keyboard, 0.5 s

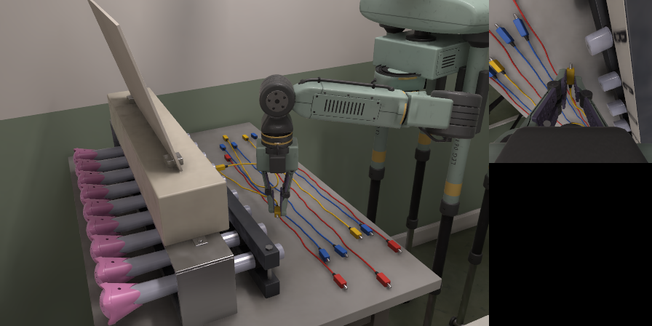R 51 521 834, 0 100 0, -100 0 4, 12. Base. Camera 600, -2 45 89, 100 4 0

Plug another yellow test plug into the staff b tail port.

> d16 r19 s5 e21 x12
